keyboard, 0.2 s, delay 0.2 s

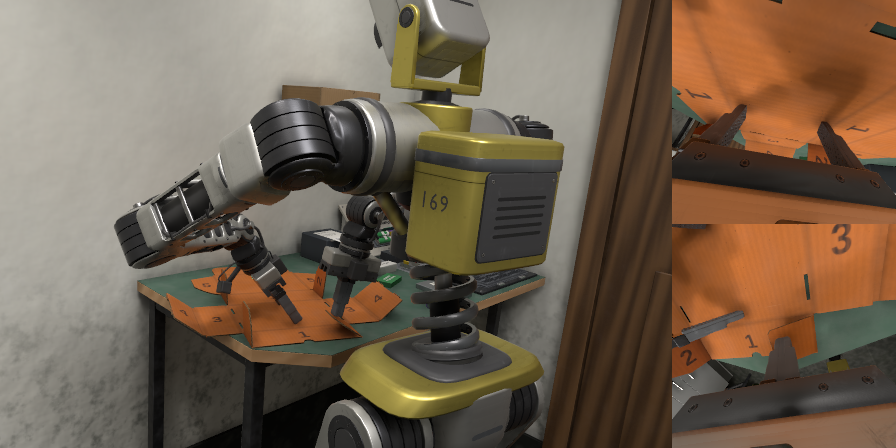R 37 410 1070, -18 98 -8, 90 20 39, 0. L -70 438 1135, 54 81 23, -39 0 92, 100. Base. Camera 1257, 2 21 98, 100 -8 0

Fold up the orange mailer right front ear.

R> d1 f1 s3
